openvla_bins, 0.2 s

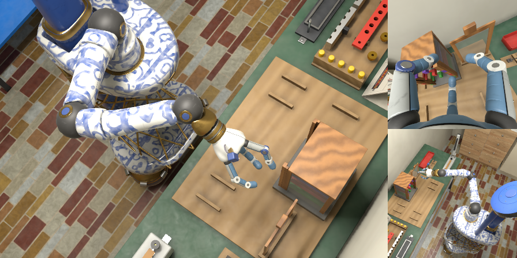R 170 108 1237, 73 62 27, -62 44 65, 60, tips 0 -38 146, 33 19 147, -32 19 147. Base. Camera 2305, -11 -35 -93

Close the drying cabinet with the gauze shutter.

124 145 116 148 146 135 107 128 128 128 128 128 128 128 128 128 128 128 128
